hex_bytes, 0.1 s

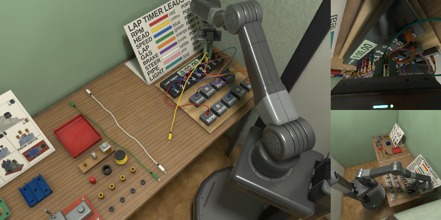R 213 952 953, -3 75 -66, 100 1 -4, 11. Base. Camera 1042, 1 83 56, 100 -1 0

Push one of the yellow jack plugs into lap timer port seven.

81A80081D800800800FFE800800800
